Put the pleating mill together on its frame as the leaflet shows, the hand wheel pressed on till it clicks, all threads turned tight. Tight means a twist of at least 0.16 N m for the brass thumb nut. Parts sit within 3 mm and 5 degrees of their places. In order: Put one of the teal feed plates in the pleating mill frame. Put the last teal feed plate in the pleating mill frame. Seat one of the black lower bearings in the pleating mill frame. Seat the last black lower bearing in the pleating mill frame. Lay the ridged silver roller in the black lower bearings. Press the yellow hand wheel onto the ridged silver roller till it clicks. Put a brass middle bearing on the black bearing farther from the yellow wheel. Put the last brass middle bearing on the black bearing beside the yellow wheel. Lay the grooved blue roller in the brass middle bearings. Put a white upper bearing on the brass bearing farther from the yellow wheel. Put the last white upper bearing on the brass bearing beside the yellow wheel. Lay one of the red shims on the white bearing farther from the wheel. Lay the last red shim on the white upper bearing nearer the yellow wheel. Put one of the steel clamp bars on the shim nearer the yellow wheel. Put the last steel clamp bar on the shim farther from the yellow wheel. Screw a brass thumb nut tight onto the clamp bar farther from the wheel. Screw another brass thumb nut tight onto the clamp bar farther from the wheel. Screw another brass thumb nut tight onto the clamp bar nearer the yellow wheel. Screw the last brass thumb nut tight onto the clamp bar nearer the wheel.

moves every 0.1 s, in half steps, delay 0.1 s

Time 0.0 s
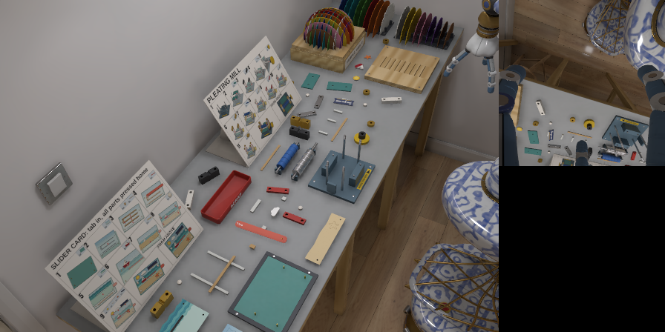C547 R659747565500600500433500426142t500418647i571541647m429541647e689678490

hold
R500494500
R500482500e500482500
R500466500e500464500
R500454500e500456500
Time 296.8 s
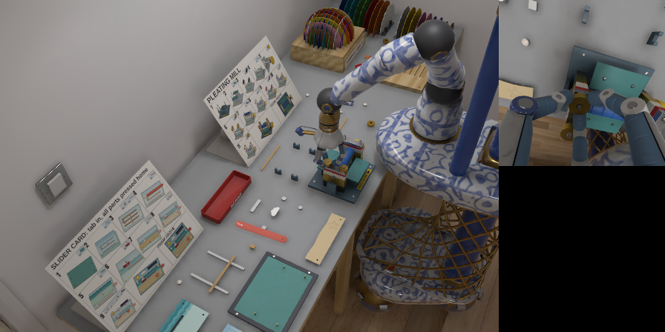C547 R538789520500600500578500562022t500480646i514508645m482507646e598673504

R500500500500614500500
R500502502502610500500t499508497i493494496m509495496e507536450
R498500502502590500500t500502499i497498499m503497499e505540450
R498502504500566500500t500499500i501500500m500499500e504556436
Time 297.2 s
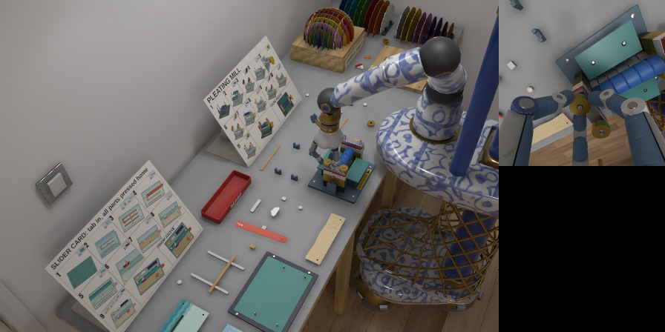C547 R538789520500600500600500492022t500481646i514509645m481508646e600679494

R500502504500552500500t500498500i501500500m499499500e504606404
R498500502500532500500t500497500m499499499e506600416
R496500500t500496500i502501500m499498499
R498502504500502500500i502502499m499499499
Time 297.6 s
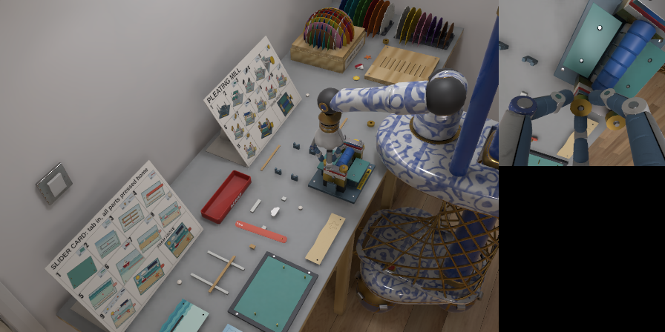C547 R538789520500600500585500447026t500479646i516509646m478511647e601696478

Rt500499500
hold
R502500500500494500500
R502500500500456500500
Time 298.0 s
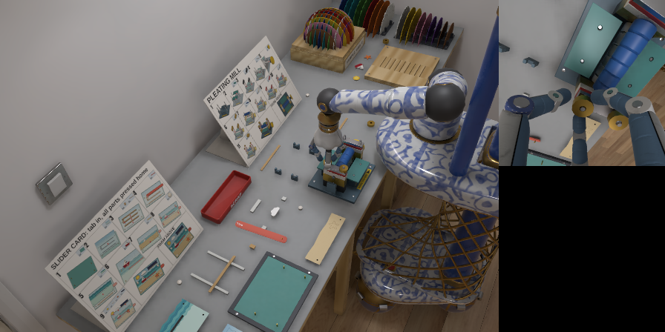C547 R538789520500600500584500445031t500476646i518511645m477509646e601698477

R500500500500412498500
R500498500500388498500e498464528
R500498500500384500500t500499501i502501501m501501500
R502500500500384500500
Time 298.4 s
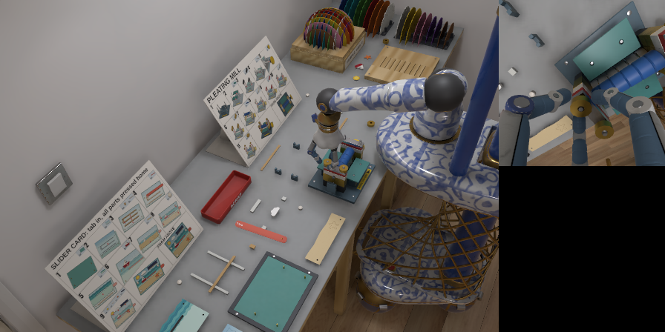C547 R538789520500600500599500485031t500476646i518511645m477509646e600692481

R500500500500384500500m501501500e496462536
R500498500500384500500i502500500m500502500
R500498500500382500500t500499500
R500500500500384500500i502500501e493466542
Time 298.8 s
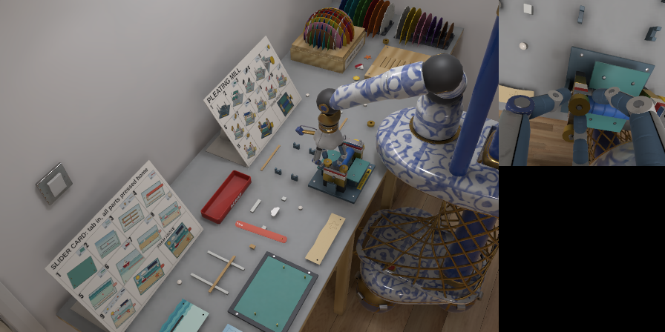C547 R538789520500600500575500566032t500475647i520512646m478510646e600684489

R500500500498384500500m500501501
R500498498498384498500e493472542
R500498500500384500500
R500500500500384500500
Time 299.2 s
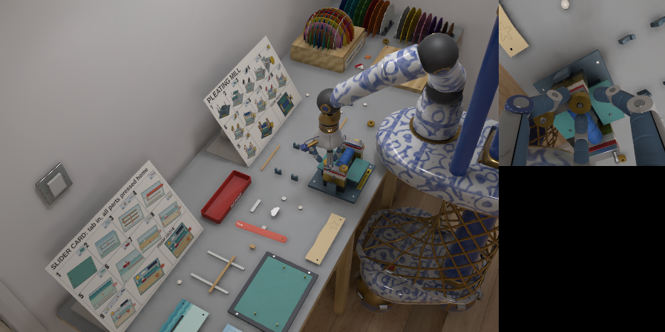C547 R538789520500600500488500599035t500475647i522512647m477512647e598677498

R500500500500384500500
R500498500500384500500e491482538
R500498498498384498500
R500498498498384498500
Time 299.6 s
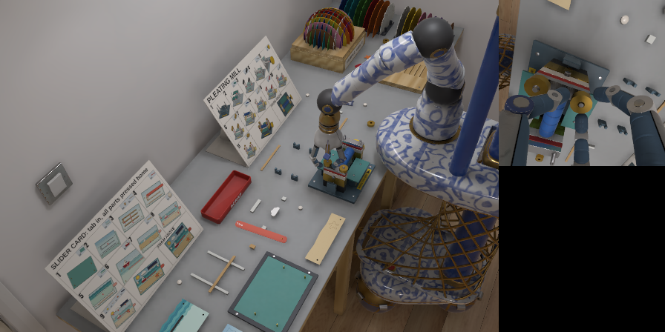C547 R538789520499600500416499555035t500475647i522512647m477512647e597672508

R500500500500384500500
R500500500500384500500e496490530
R500498500500384500500
R500500500500384500500
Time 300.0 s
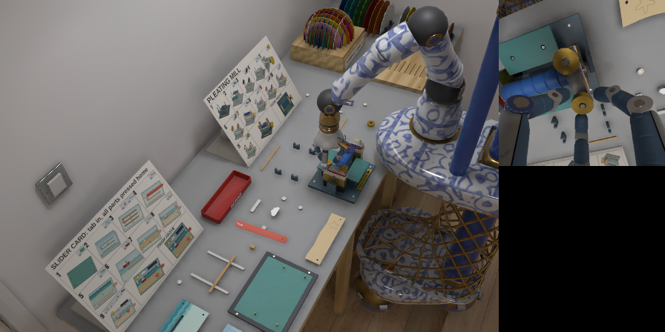C547 R538789519500600500404500472035t500475647i522512647m478512647e595669515

R500500500500384498500
R500500500500384498500e492496524
R500498500498384500500
R502498500498384500500
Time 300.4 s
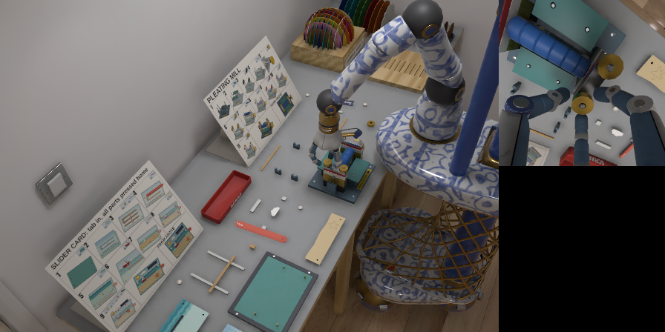C547 R538789519500600501460500408035t500475647i522512647m478512647e594667522

R500500500500384500500
R500500498500384500500e493498518
R500500498500386500500
R502500500500386500500
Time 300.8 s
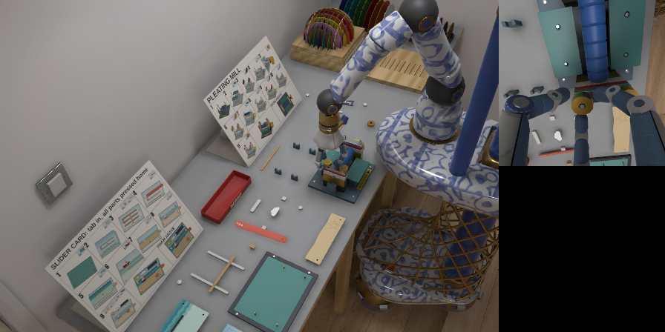C547 R538789519500600500544500410035t500475647i522512647m478512647e593667527

R500498502500386500500t500502500i497499500m503499500
R500498500500396500500t500505500i495497500m505498500
R500500498500414500500t500505500i495497500m505497500e497500512
R500500500498448500500t500505500i496498500m505497500
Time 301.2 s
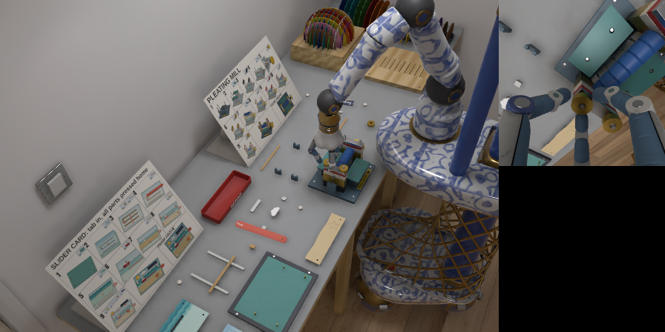C547 R538789519500600500596500471030t500477647i520511647m480512647e591666532

Rt500503499i495498498m505497498
R500498500500498500500t500506497i491494495m509495495
R500500500t500508496i489493494m512494494
Ri489493494
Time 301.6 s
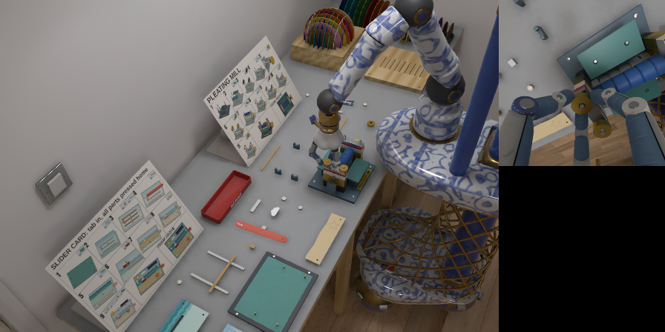C547 R538789519500600500600500494023t500480646i517510647m483509647e591666533

R500498500500506500500t500506498i491494496m509496496
R500498500500542500500
R500498502500586500500
R500498502500610500500t500507497i489494495
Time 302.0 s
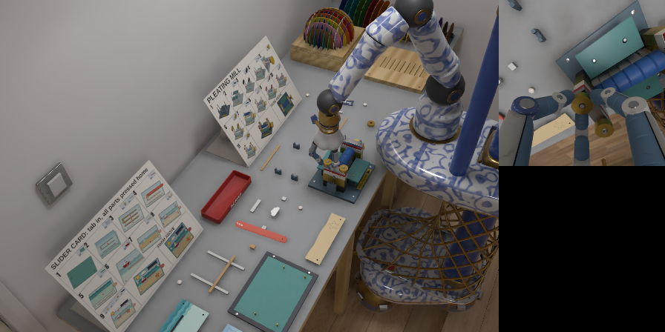C547 R538789519500600500598500481022t500481646i517509647m484509646e591666533

R500498502500616500500i488494494m510494495e508502472
R500500500500616500500t500509496i487493493m512493494
R502498500502616500500i486492493m513493493
R502498502500616500500
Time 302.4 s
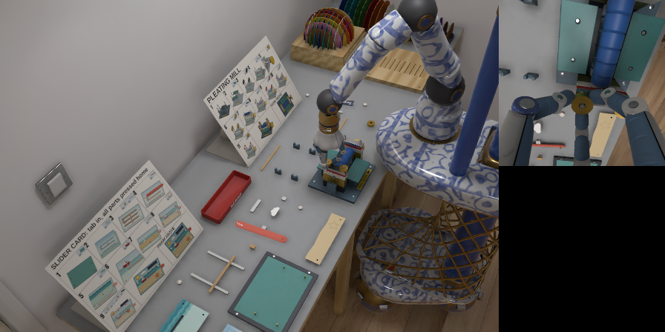C547 R538789519500600500552500415022t500481646i517509646m484509646e592667528

R502498500500616500500
R502498500500616500500e506506470
R500498500500614500500
R500498500500614500500
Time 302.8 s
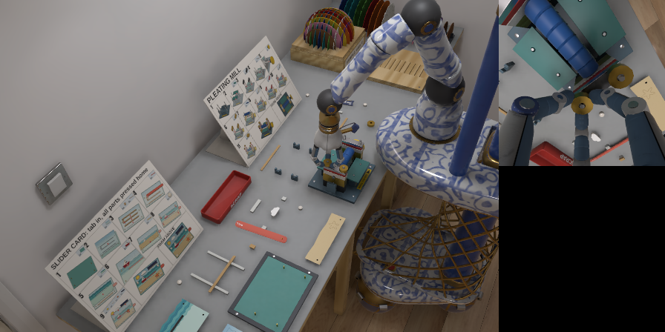C547 R538789519500600500469500405021t500481646i517509646m484509646e594667522

R500498500500616500500
R502498500500616500500e508510466
R502498500500616500500
R500500500502616500500
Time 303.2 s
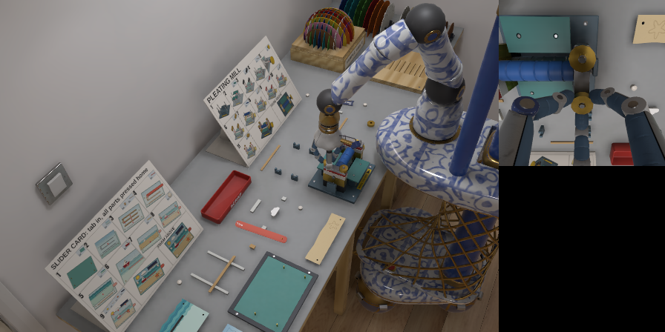C547 R538789519500600500412500452021t500481646i517509647m484509646e595669516

R500498500502616500500
R500498500500614500500e509514460
R500500500500614502500
R500500500502616500500
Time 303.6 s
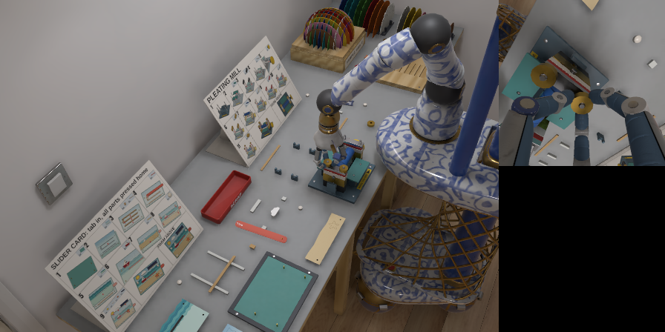C547 R538789519500600500406500535021t500481646i517509646m484509646e597671508

R500498502502616500500
R498498502500614500500e511526455
R498498502500616502500
R498498502502616502500t500510495i487493493m512495494
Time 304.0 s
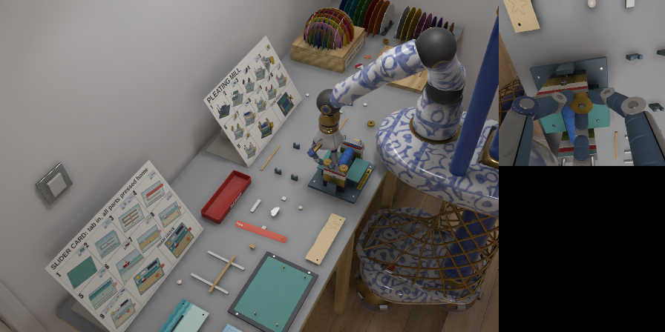C547 R538790519500600500476500597022t500480646i516509646m484508646e598676499

R498498502502616500500
R498498502500616500500e505536454
R498498504500616500500
R500498504502614500500
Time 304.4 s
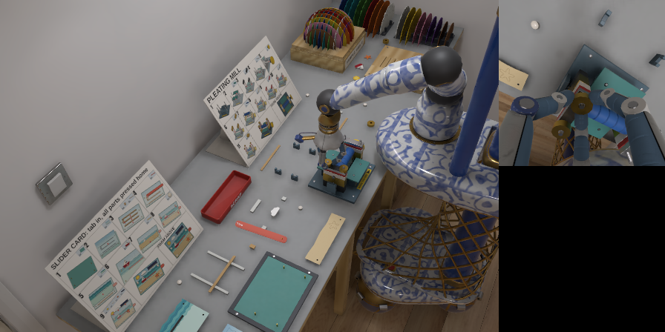C547 R538790519500600500558500582022t500481646i516509646m484509646e600683490

R500498504502614500500
R500498504502616502500e505542462
R498498504500616500500t500507497i490493495m511495495
R500498504500602500500t500503499i496497498m504498498
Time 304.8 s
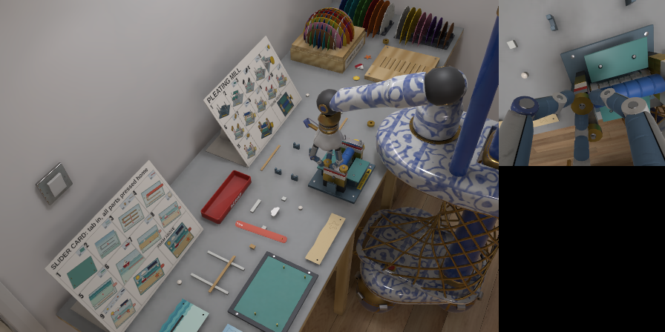C547 R538790519500600500600500510022t500481646i516509646m483509646e601691482

R500498504500586500500t500499500i500500499m499500500
R500498504502552500500t500498500i501500500e501524486
R500500504500520500500t500498500i501501500m499500500
Rt500497500i501501500m498500500
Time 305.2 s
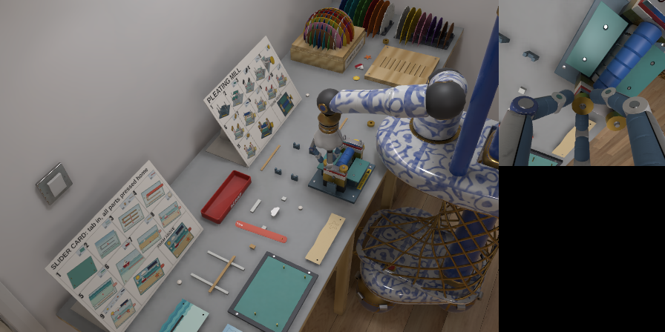C547 R538789519500600500587500451025t500480646i518510647m482511647e601697477

Rt500497500i503502500m497501499
R500500500
Ri501501500
R502500500500478500500i502501500
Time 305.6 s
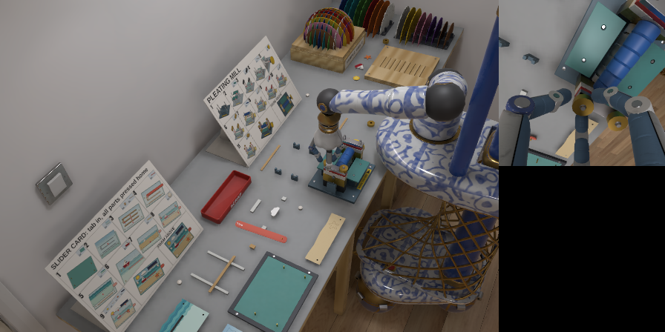C547 R538790519499600500586500449031t500477646i520512647m479512646e601698477

R502500500500432498500t500499501
R500500500500398498500m499501501e498466524
R500498500500386500500
R500498500500384500500t500499500
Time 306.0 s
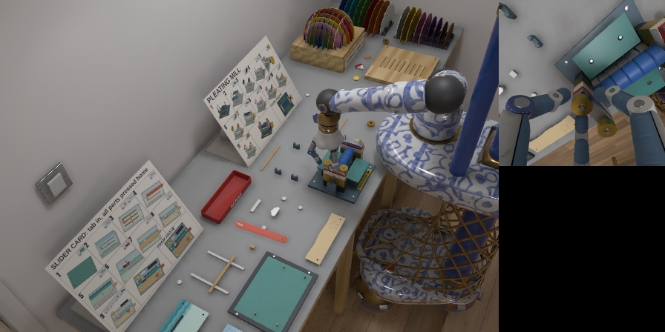C547 R538790519500600500600500490034t500475647i522512647m478512646e600693480

R500500500500382500500e498462534
R500500500500384500500
R502500500500384500500
R502498500498384500500e493464540
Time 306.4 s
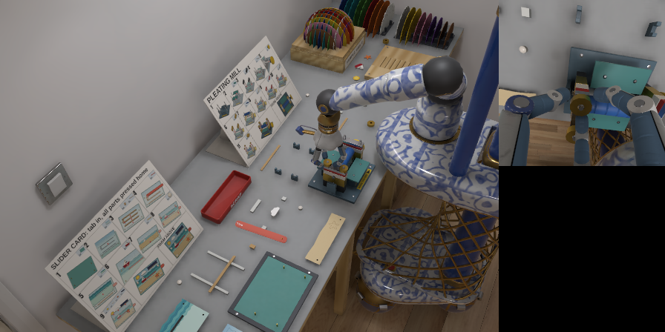C547 R538790519500600500572500570035t500475647i522513647m478513647e600685488

R500498500498384500500
R500500500500384500500
R500500500500384500500
R500498500500384500500e493476542
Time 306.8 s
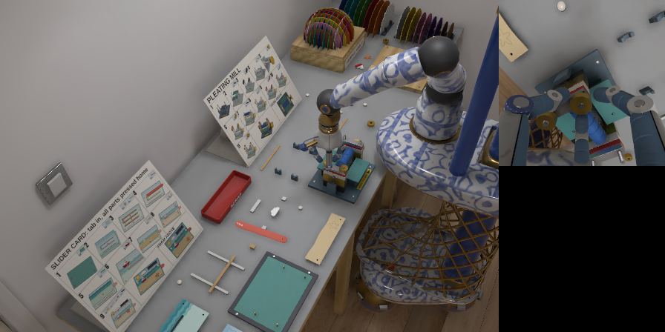C547 R538790519500600500494500600035t500474647i522513647m478513647e599677497

R500498500500384500500
R500500500500384498500
R500500500500384498500
R500498500498384500500e492486536
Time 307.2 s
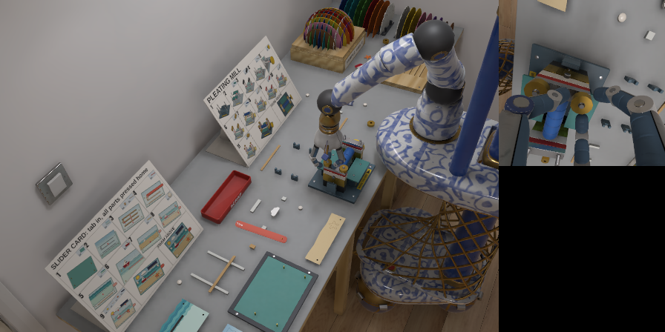C547 R538790519500600500420500560035t500474647i522513647m478513647e597672507

R500498500498384500500
R500500500500384500500
R500500500500384498500
R500498500500384498500
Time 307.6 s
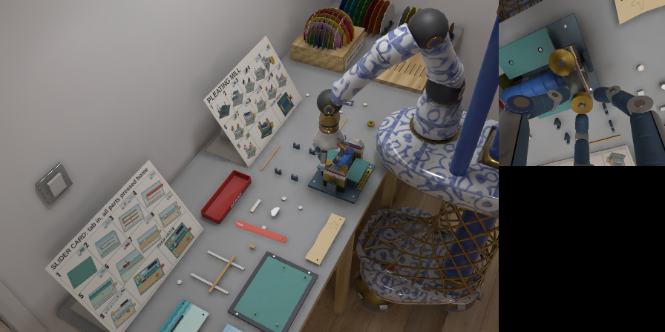C547 R538790519500600500403500477035t500474647i522513647m478513647e595669514

R500498500500384500500e494494528
R500500500498384500500
R500500500498384500500
R500500500500384500500
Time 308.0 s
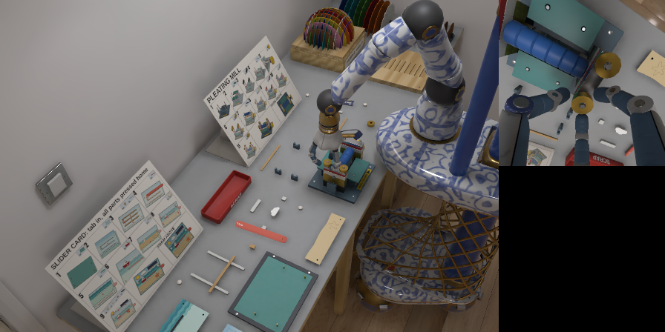C547 R538790519500600500454500411035t500474647i522513647m478513647e594668521

R500498500500384500500e495498520
R500498498500384500500
R500500498500384500500
R502500500500386500500
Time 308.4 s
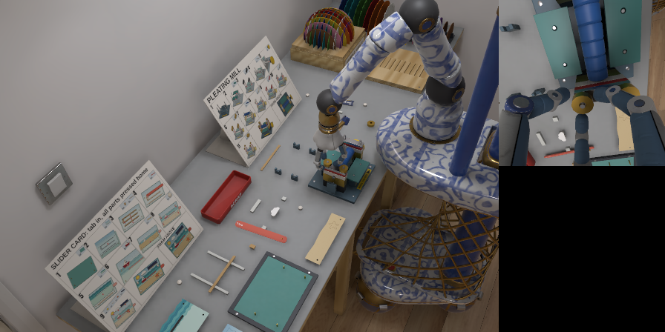C547 R538789519500600500538500408035t500474647i522513647m478513647e592667527

R500500502500384500500
R500500500500390500500t500505500i495497500m505497500e495500518
R500500500500404500500
R500498500500430500500t500505500i495497500m505497500
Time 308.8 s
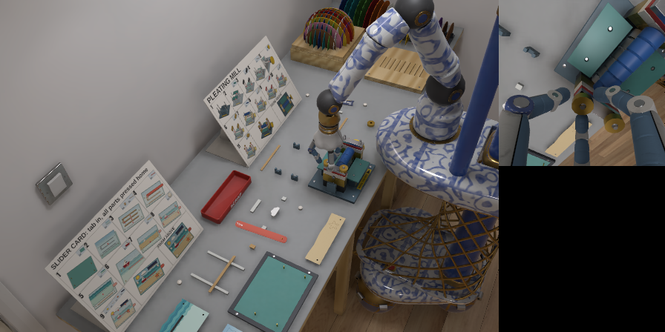C547 R538790519500600500595500468033t500476647i521512647m479512647e591666532

R500498500498466500500t500505500i495498500m505497500
Rt500503499i496497498m505497498
R500500500500500500500t500506496i490493494m510494494
Rt500511494i484490490m516491490
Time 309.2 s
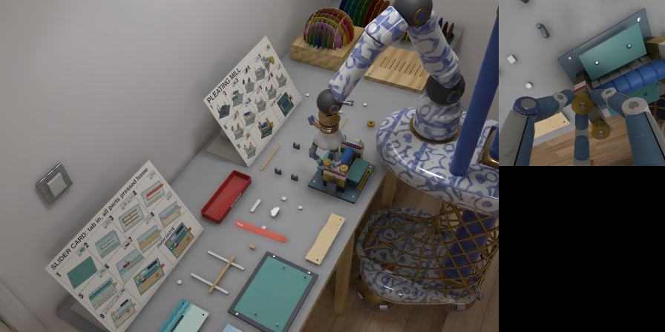C547 R538789519500600500600500499024t500481647i518511648m482510648e591666534

Rt500509496i487492493m513493493
R498498500500522500500t500509496i487491493m513493493
R498498500500566500500t500511495i485490492m515492492
R500498500500600500500t500512494i483490490m516490490
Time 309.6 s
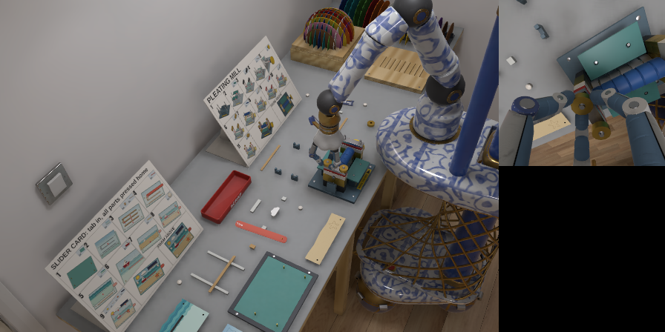C547 R538790519500600500600500493022t500482646i517510646m484510646e591666533

R500498502500612500500i482490489m516489490e508500472
R500498502500614500500
R500498500502614500500t500512494
R500498502502614500500
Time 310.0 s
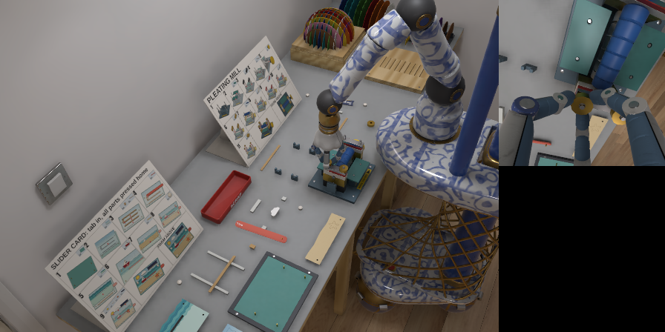C547 R538790519500600500566500425021t500482645i516509646m484510646e592667528

R500498500500612500500
R500498502500612500500e508504474
R500498502500614500500
R500498500500614500500
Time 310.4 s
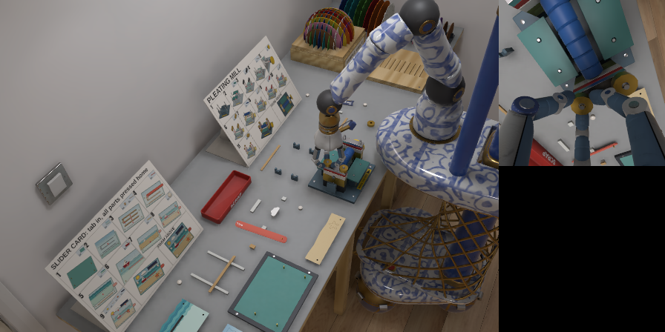C547 R538790519500600500488500401021t500482645i516510646m485510646e593667523

R500498502500612500500i482490490m515488491
R500498502502612500500e508508466
R500498500502614500500
R500498500500614500500
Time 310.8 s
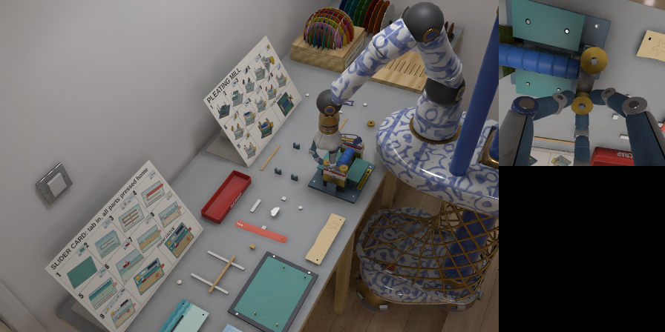C547 R538790519500600500424500435021t500482645i517509646m484509646e594669518

R500498502500612500500e508510466
R500498502500612500500
R500498502502612500500
R500498502502614502500e511516459
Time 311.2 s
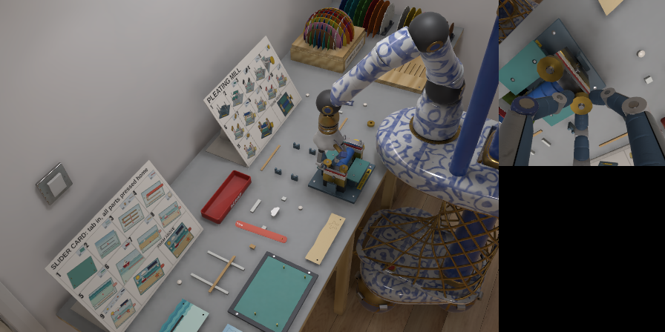C547 R538790519500600500403500523021t500481646i516509646m484509646e596671510

R500498502502614502500
R500498502500612500500
R500498502500612500500e509526457
R500498500502614502500
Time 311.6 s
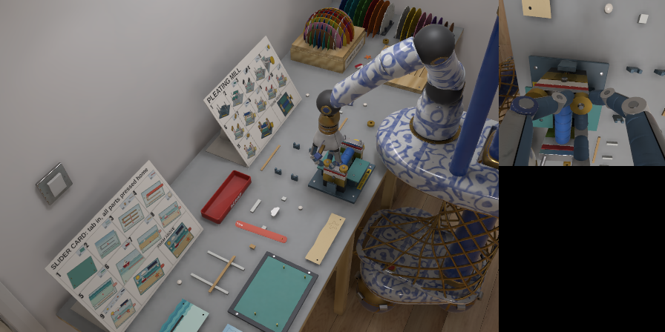C547 R538790519500600500453500588021t500481646i516509646m484508646e597675502

R500498500502614502500t500514494i484491491
R500498502500612500500
R498498502500612500500e505536456
R498498502502612500500
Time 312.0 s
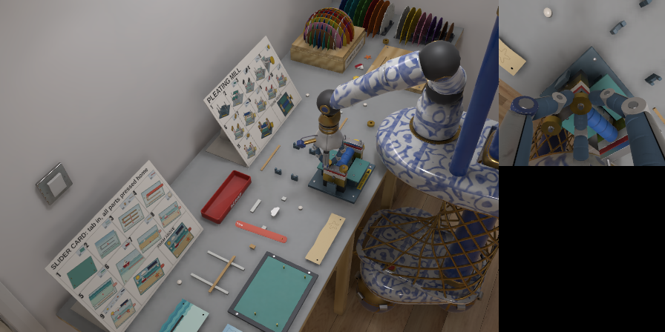C547 R538790519500600500534500594021t500481646i515509646m483508646e599681493

R498498502502614502500
R498498502500604502500
R498498504500584500500i482494491m514484490e502532472
R498498504500568500500
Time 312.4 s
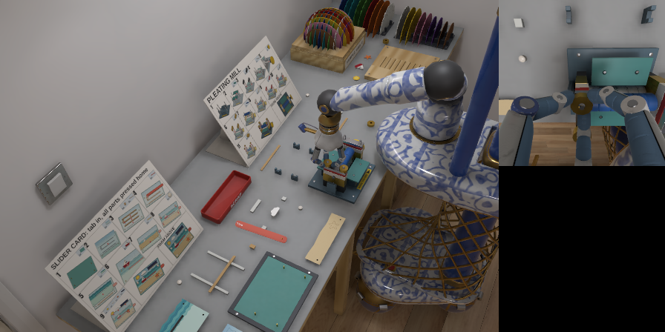C547 R538790519499600500592501540022t500481646i517506646m486513646e600688485

R500498502502562500500i482499491m514482489
R500498502502562500500i482500492m513481489
R500500500500560500500i481502492m512479489
R500498500500554500500i481504493m511477489
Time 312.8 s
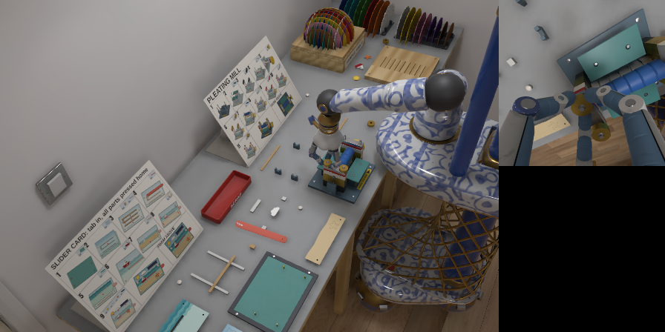C547 R538790519500600500600500493020t500483645i516502645m485514646e601693480

R500498502500538500500i480506492m511476489
R500500500500490500500
Ri479508492m511475488
hold
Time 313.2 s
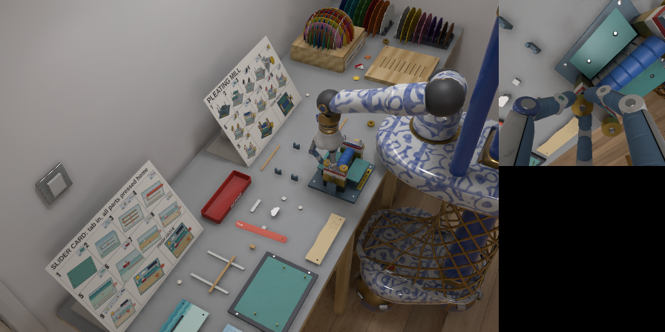C547 R538790519500600500596500473020t500483645i517503645m485513646e601695479

hold
hold
R500500498500490500500t500508496i486504495m510484492
R500500498500480500500t500502499i496501499m503495498
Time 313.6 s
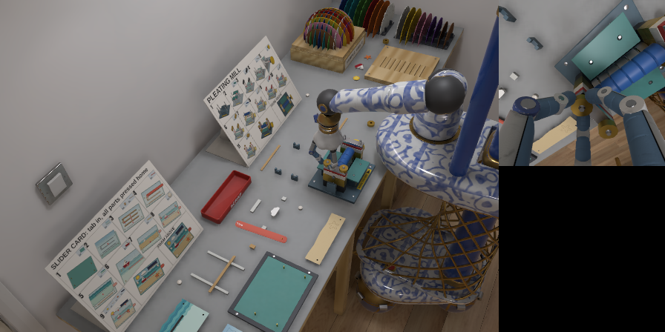C547 R538790519500600500597500478020t500483645i516504645m483512647e601694480

R500500498500474500500t500499500i501500500m500501500
R500500498500474500500t500499500m499501500
R500500500500478500500t500498500i501501500m499501500
R500500500500484500500t500498500i501501500m498501500
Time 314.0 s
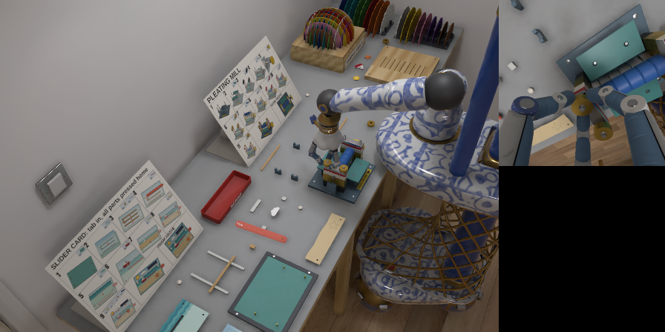C547 R538790519500600500600500495024t500481645i518505646m482513647e601692481

Rt500495500i504504500m496502500
Rt500495501i505506501m495502500
Rt500496501i503505501m496501500
Ri502504501m498500500
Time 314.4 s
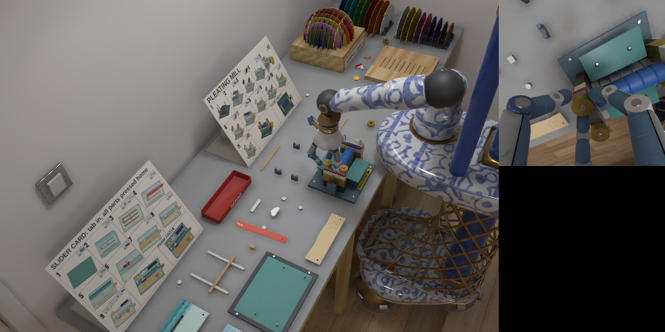C547 R538790519500600500600500502032t500477646i521509646m479514647e601691482

R500496500m500499500
R500478500t500499500e510496499
R502458504t500497500i502502500m499500500e516488503
R508456527
